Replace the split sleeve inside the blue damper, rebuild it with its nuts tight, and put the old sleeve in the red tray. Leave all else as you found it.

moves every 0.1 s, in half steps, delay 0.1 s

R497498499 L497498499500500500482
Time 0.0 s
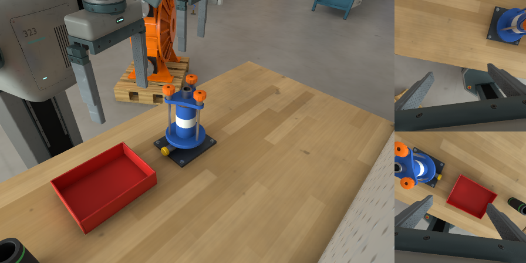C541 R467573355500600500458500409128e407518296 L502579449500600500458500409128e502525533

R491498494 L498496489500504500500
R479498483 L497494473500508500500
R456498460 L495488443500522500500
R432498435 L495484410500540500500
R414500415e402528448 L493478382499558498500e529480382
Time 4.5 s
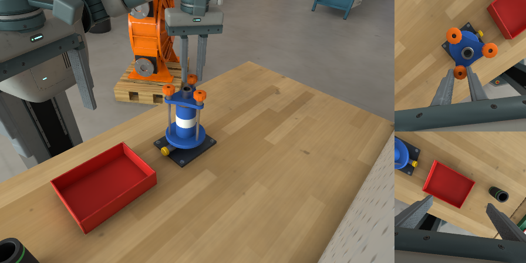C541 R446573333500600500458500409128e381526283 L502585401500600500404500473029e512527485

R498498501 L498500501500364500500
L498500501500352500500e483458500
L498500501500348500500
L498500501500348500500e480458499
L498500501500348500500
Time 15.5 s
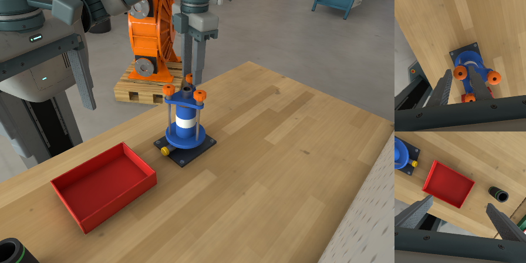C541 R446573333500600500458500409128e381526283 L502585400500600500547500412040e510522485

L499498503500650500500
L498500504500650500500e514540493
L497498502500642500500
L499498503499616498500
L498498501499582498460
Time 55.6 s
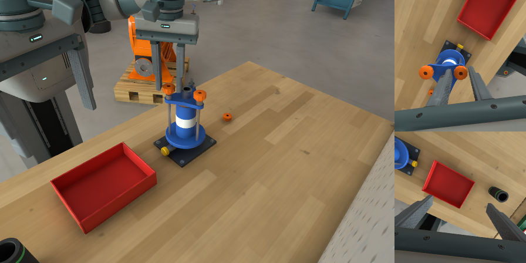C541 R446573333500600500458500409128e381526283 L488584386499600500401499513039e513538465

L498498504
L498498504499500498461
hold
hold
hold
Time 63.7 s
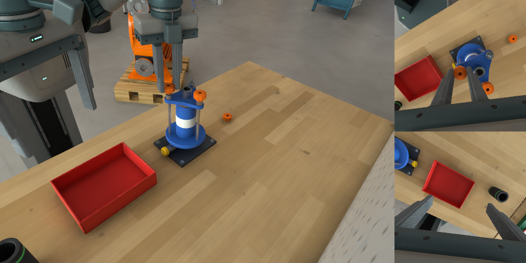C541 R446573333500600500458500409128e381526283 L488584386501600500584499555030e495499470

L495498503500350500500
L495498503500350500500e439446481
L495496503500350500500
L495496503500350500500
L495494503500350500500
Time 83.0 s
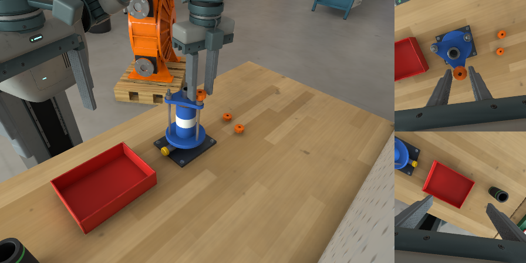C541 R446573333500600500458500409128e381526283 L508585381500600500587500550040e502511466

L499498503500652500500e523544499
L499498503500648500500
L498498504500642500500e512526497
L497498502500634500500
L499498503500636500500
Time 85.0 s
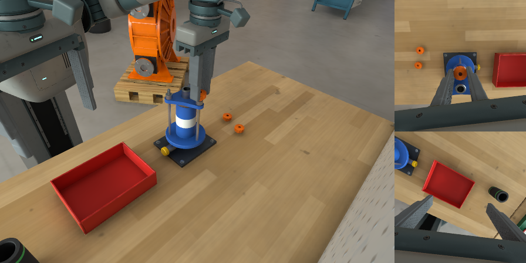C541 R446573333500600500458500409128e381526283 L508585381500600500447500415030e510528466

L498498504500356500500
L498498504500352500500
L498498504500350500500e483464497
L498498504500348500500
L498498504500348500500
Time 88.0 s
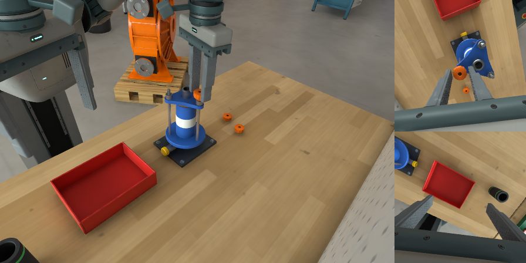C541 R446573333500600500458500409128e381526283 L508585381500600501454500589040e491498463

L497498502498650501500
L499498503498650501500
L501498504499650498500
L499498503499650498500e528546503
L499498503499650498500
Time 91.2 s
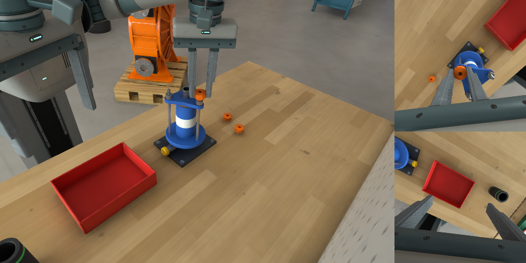C541 R446573333500600500458500409128e381526283 L507585381500600500400500491029e512535464

L499498503500406500500
L499498503500372500500e486458504
L499498503500358500500
L499498503500356500500
L499498503500354500500e488470503
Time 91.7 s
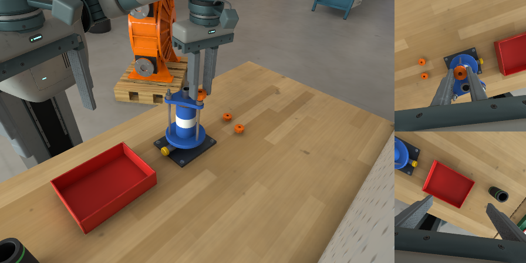C541 R446573333500600500458500409128e381526283 L507584381500600500425500434029e510528466

L499498503500354500500
L499498503500352500500
L499498503500356500500e484466501
L499498503500362500500e488476501
L499498503500364500500
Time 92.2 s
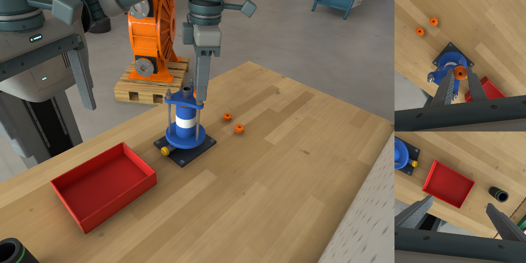C541 R446573333500600500458500409128e381526283 L507584381500600500523500403029e507521466

L499498503500360500500
L499498503500354500500
L499498503500350500500
L498498504500348500500e476460497
L498498504500348500500
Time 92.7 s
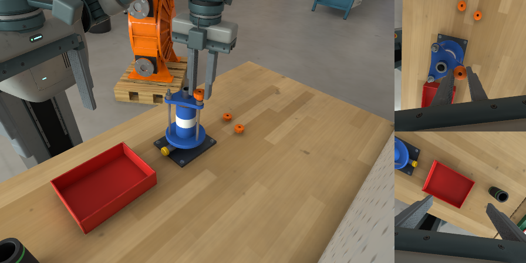C541 R446573333500600500458500409128e381526283 L508584381500600500595500470029e504515466

L498498504500348500500
L498498504500348500500e469456490
L498498504500348500500
L498498504500348500500
L498498504500348500500e459456482
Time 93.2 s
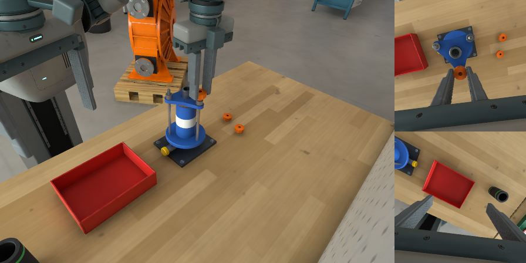C541 R446573333500600500458500409128e381526283 L508584381500600500569500573029e497505465

L498498504500348500500
L498498504500360500500
L498498504500394500500
L498498504500432500510
L498498504500466500500
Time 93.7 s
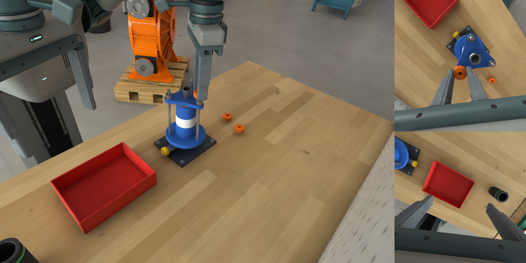C541 R446573333500600500458500409128e381526283 L508584381500600500472500596029e489495462

hold
L499498503
L499498503500518500500
L499498503500564500500
L499498503500610500500e538538510
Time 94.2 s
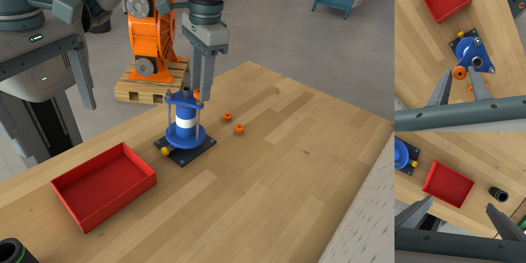C541 R446573333500600500458500409128e381526283 L508584381500600500459500591039e487494461

L499500503500640500500
L499498503500650500500
L499498503500652500500e543552510
L499498503498652501500
L499498503498652501500
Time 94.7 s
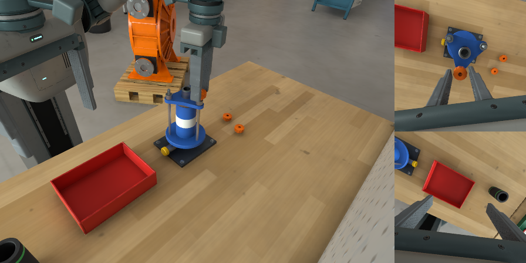C541 R446573333500600500458500409128e381526283 L507584381500600501550499587039e496503465

L499500503500652500500e532548505
L499498503499652498500
L499498503499652498500
L498498504500652500500
L498498504500652500500e524544496
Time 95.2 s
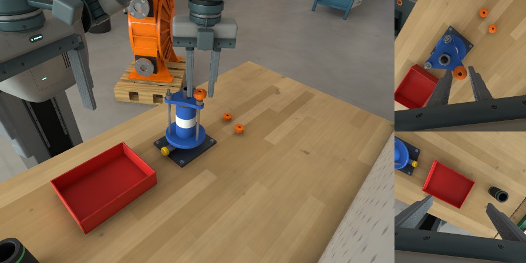C541 R446573333500600500458500409128e381526283 L508584381500600500600500493039e503512466

L499500503500652500500
L499498503500652500500
L499500503500652500500e517540493
L498498504500652500500
L498498504500650500500
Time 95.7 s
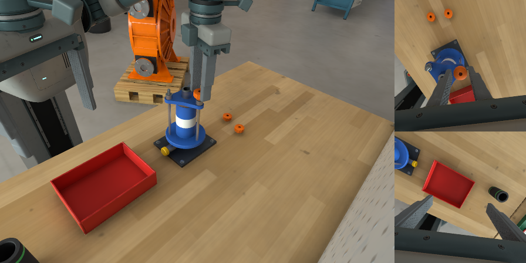C541 R446573333500600500458500409128e381526283 L508584381500600500538500407039e507521466

L498498504499646498500
L499500503499644498500e512534492
L499500503499644498500
L499498503502646499500
L499498503502640499500
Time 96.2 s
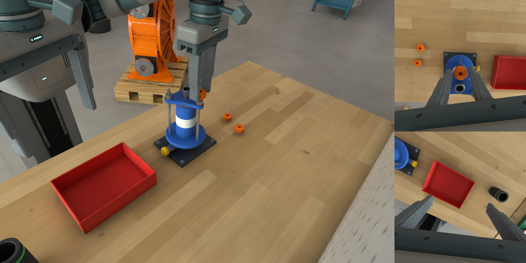C541 R446573333500600500458500409128e381526283 L508584381500600500436500423039e510528466

L499498503502612499500
L499498503500578500461e503514493
L497498502500542500500
L499498503
hold
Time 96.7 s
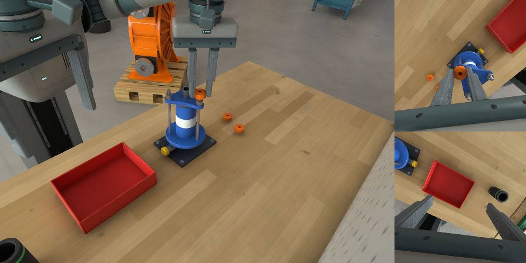C541 R446573333500600500458500409128e381526283 L507584381500600500401500488029e511533465

L499498503499492498500
L499498503499452498500
L499498503500404500500
L499498503500368500500e492474503
L499498503500354500500
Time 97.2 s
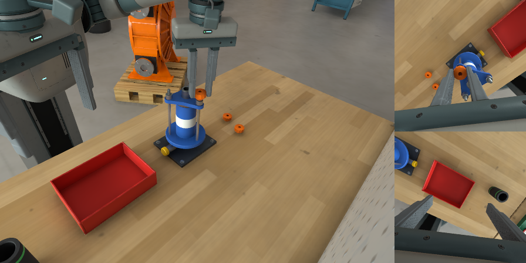C541 R446573333500600500458500409128e381526283 L507584381500600500405500468029e511532465

L499498503500350500500
L499498503500350500500
L499498503500350500500e487468502
L499498503500350500500
L499498503500350500500
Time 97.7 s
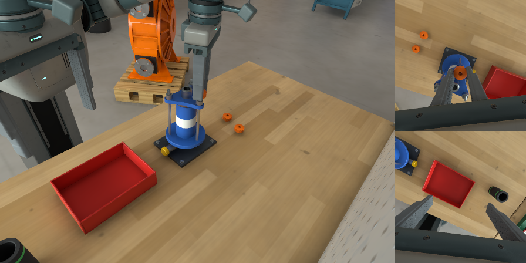C541 R446573333500600500458500409128e381526283 L507584381500600500484500401029e509525466

L499498503500350500500e484466501
L499498503500350500500
L499498503500350500500
L499498503500350500500e479462497
L498498504500350500500
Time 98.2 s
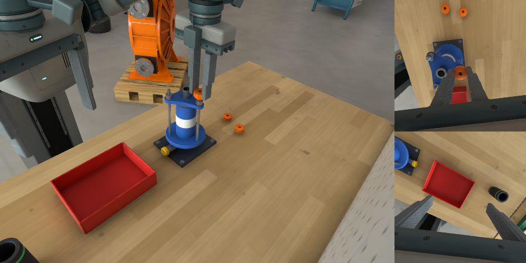C541 R446573333500600500458500409128e381526283 L507584381500600500581500441029e505517466

L498498504500350500500
L498498504500350500500e474460493
L498498504498350501500
L498498504500350500500
L498498504500350500500e465456487
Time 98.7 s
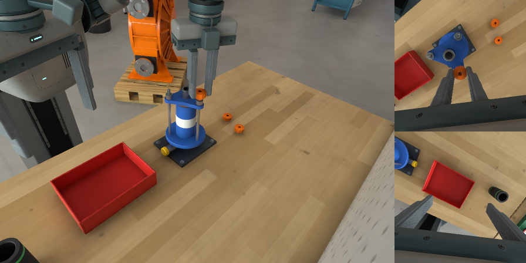C541 R446573333500600500458500409128e381526283 L508584381500600500589500545029e500508466

L498498504500350500500
L498498504500350500500
L498498504500350500500e458456480
L498496504500350500500
L498496504500350500500
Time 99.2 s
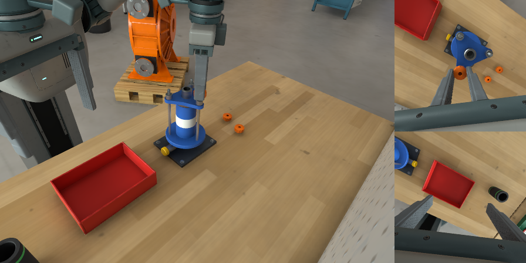C541 R446573333500600500458500409128e381526283 L508584381500600500500500600029e492498463

L498494504500350500500
L498492504500358500500e446460469
L499492503500398500500e459472475
hold
hold
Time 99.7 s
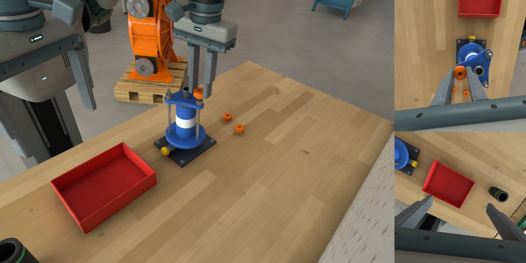C541 R446573333500600500458500409128e381526283 L508583381500600500414500551029e481489458

hold
hold
L497482502e511508505
L499464503500504500500e520512515
L511438505500524500500e538526528
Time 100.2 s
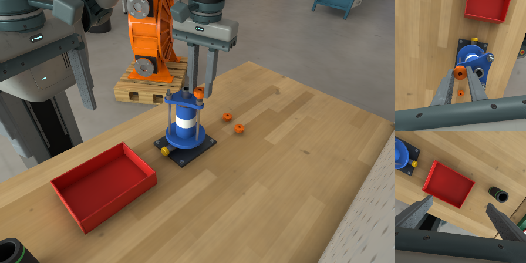C541 R446573333500600500458500409128e381526283 L508583381500600500410500545029e480488458

L528426510500548500500e543532529
L559444516498576501500
L584478521500594500500
L600526524500610500500
L605562523499620498500
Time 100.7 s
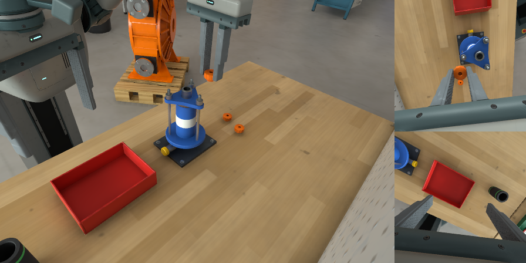C541 R445573333500600500458500409128e381526283 L515571383500600500433500574029e489495464

L599590522499624498500
L589602522499626498500
L576612519499626498500e557598503
L566618516499628498500e550598500
L555624514499628498500e546600500
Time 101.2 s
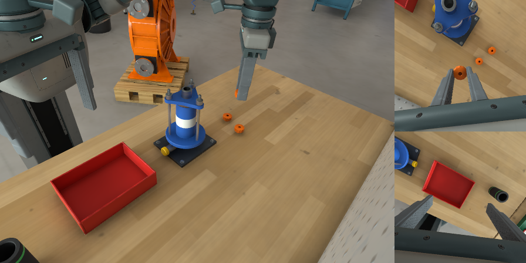C541 R446573333500600500458500409128e381526283 L536589387499600500516500599029e504515466

L547628512499626498500e542600501
L536630510499624498500e536600500
L526630509499616498500e529594497
L514618507499584498500
L507598503497546499500
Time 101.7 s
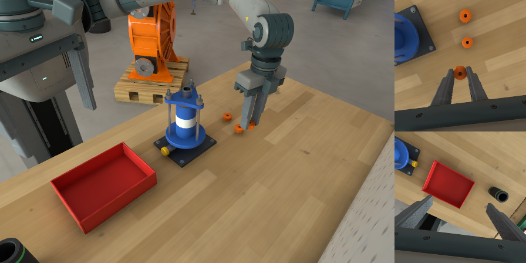C541 R446573333500600500458500409128e380526283 L546617389500600501588500547029e513535467

L501570502
L498546501500504500500
L498524504
hold
hold
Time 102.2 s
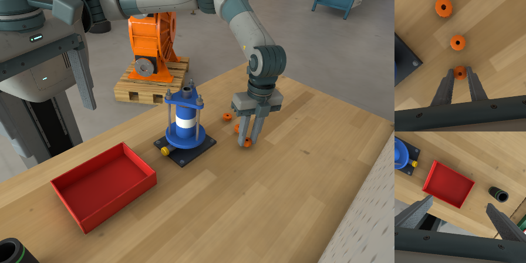C541 R446573333500600500458500409128e380526283 L547632389500600500596500528029e515545466

hold
L499498503500500500514
hold
hold
hold
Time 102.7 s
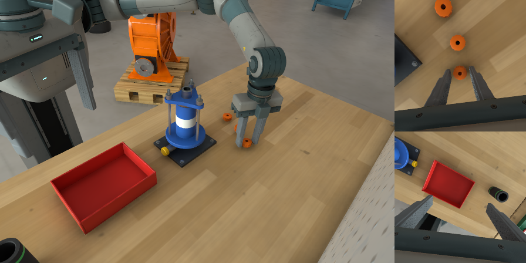C541 R446573333500600500458500409128e380526283 L547633389500600501596500528043e515545466

L498496501
L498482501
L498462501
L497428502499506498500
L493398504499512498497
L485374503499518498500
L476366504500522500500
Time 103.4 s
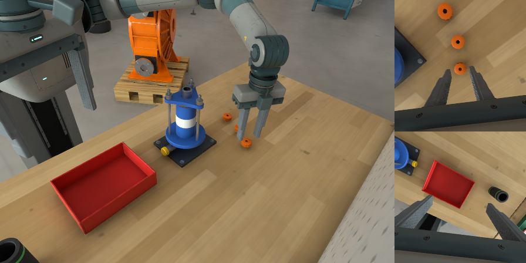C541 R446573333500600500458500409128e380526283 L547623389501600500597499525043e514540467

L466366503501524502500e478432503
L457368505501524502500
L446372502501524502500
L435378503500526500500
L420388503500526500500
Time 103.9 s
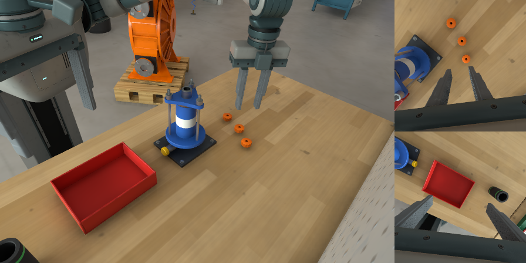C541 R446573333500600500458500409128e380526283 L540595389500600500600500509040e510525470

L410396505500526500500
L397410504501524502500
L387426504501524502500e472448509
L377456503501524502500e477458508
L375486504501524502500e484470508
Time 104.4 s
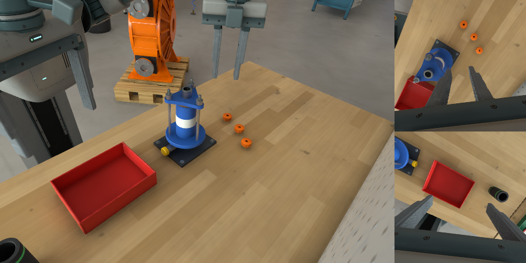C541 R446573333500600500458500409128e380526283 L520574389501600500600499490040e504512473

L392532505499522503500e499496506
L418568504499518503500
L453586505
L478580503
L492560503498502501500
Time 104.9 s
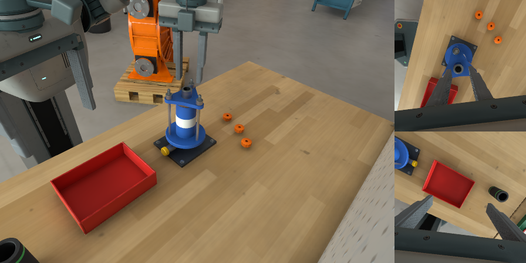C541 R445573333500600500458500409128e381526283 L500580389501600500597500476040e503510474

L497540502
L498522504
L499510503500500500500
hold
hold
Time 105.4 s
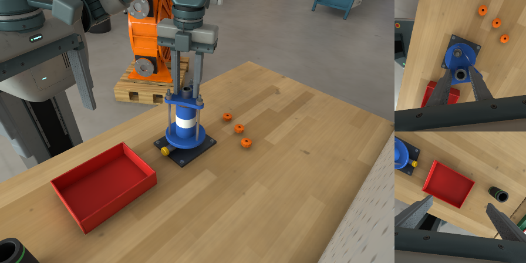C541 R446573333500600500458500409128e381526283 L499590389500600500597500475040e505514474

hold
L498498504500500500460
hold
hold
hold
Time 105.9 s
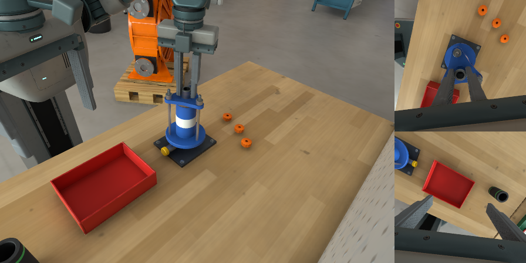C541 R446573333500600500458500409128e381526283 L499590389500600500597500475027e505514474

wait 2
L498482504
L498466504
L499444503
L499432503
L498422501
L501422504
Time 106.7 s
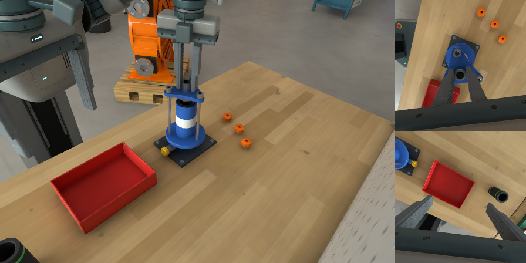C541 R446573333500600500458500409128e381526283 L499583389500600500597500475027e504512475

L509424511e483472507
R501498504500500500460 L523434523e490478517
R510498515500502500460 L549446544e498490537
R523500530500502500460 L571460563e510504551
R550504556500508500479 L590474577e515516562
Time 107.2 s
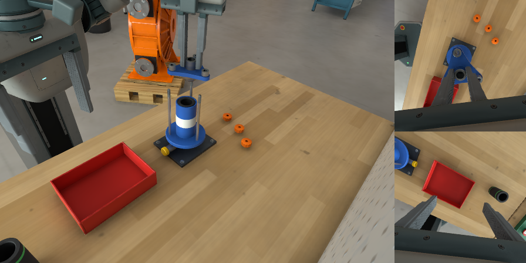C541 R446573333500600500457500410095e381526283 L502569392500600500597500475027e501506478

R571508577500512500500 L599482583e517520561
R586510592500516500500 L600488585e516524559
R593510599499518498500 L599490583e515524555
R594510601499520498500 L596494582e514524553
R592510602499520498500 L595496583e512524547
